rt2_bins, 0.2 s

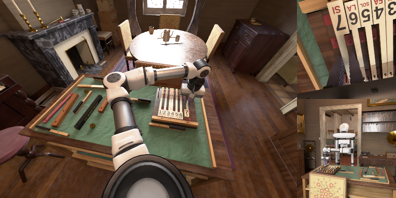R 657 -235 92, -1 0 -100, 20 98 0, 12. Base. Head -1 47. Camera 249 -1 573, 68 -1 -74, -2 -100 0

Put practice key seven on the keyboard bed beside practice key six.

0 128 128 124 126 126 128 255 128 128 128 128 128
